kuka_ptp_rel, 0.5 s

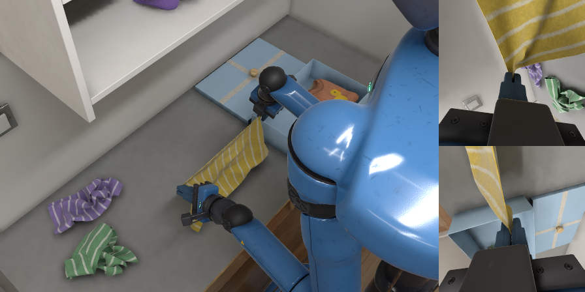R joints -9 0 113 -14 -103 -85, 466 -211 215, 19 -21 -96, 98 0 20, 6. L joints -11 -27 115 -15 -24 -101, 464 163 219, 90 -7 -42, -34 49 -80, 2. Torso joints 836. Base. Camera -55 649 1333, 39 -48 -79, -77 -64 1

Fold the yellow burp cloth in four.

R: PTP_REL {A1 -0.53, A2 -5.54, A3 -0.98, A4 0.74, A5 5.04, A6 2.05}
R: GRIP(0.0)
L: PTP_REL {A1 -1.24, A2 -2.79, A3 -2.84, A4 -2.19, A5 1.22, A6 3.93}
L: GRIP(0.0)
